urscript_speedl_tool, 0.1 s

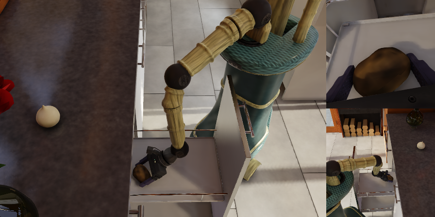R -89 1195 670, -74 64 -18, -23 0 97, 90. Camera 1218, 1 75 66, 100 -1 0

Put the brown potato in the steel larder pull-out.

speedl(in_tool([-0.008, -0.003, 0.002, 0.01, 0.04, 0.00]), a=5)
rq_move(0)
